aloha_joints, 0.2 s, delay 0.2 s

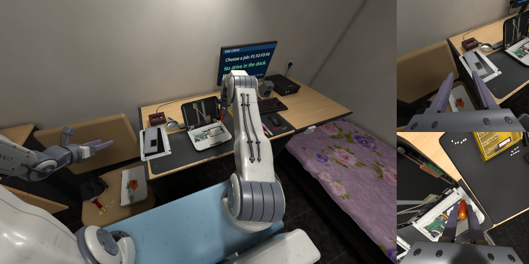R joints 23 68 51 0 61 -163, 821 -417 123, 0 0 -100, -65 -76 0, 19. L joints 28 25 137 112 43 21, 712 244 252, 71 -33 -62, -42 -91 0, 45. Torso joints 736. Camera 234 -27 725, 62 -23 -75, -34 -94 0
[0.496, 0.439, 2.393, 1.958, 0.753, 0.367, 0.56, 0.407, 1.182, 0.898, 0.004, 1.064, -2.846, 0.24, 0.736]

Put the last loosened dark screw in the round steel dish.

[0.496, 0.438, 2.393, 1.958, 0.753, 0.367, 0.56, 0.408, 1.180, 0.887, 0.004, 1.073, -2.100, 0.00, 0.737]
